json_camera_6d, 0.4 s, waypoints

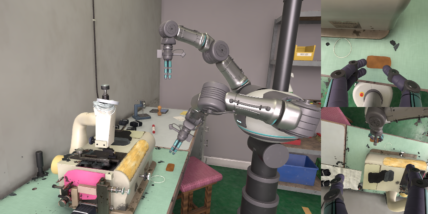R 26 -123 869, -2 97 22, 2 22 -97, 83, tips 0 -50 96, 8 49 97, -8 49 97. L 53 181 927, -49 84 22, 21 -13 97, 22, tips 0 17 96, 8 -16 97, -8 -16 97. Camera 466, 2 -97 -22
{"right": {"position": [0.026, -0.123, 0.869], "rotation": [0.999, 0.017, 0.028, 0.023, 0.223, -0.975], "gripper": 0.083, "thumb": [0.000, -0.050, 0.096], "index": [0.008, 0.049, 0.097], "middle": [-0.008, 0.049, 0.097]}, "left": {"position": [0.053, 0.181, 0.927], "rotation": [-0.844, -0.525, 0.112, 0.210, -0.131, 0.969], "gripper": 0.022, "thumb": [0.000, 0.017, 0.096], "index": [0.008, -0.016, 0.097], "middle": [-0.008, -0.016, 0.097]}}

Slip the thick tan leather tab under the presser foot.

{"right": {"position": [0.026, -0.123, 0.869], "rotation": [0.999, 0.017, 0.028, 0.023, 0.223, -0.975], "gripper": 0.083, "thumb": [0.000, -0.050, 0.096], "index": [0.008, 0.049, 0.097], "middle": [-0.008, 0.049, 0.097]}, "left": {"position": [0.056, 0.199, 0.963], "rotation": [-0.969, -0.202, 0.146, 0.200, -0.280, 0.939], "gripper": 0.022, "thumb": [0.000, 0.017, 0.096], "index": [0.008, -0.016, 0.097], "middle": [-0.008, -0.016, 0.097]}}
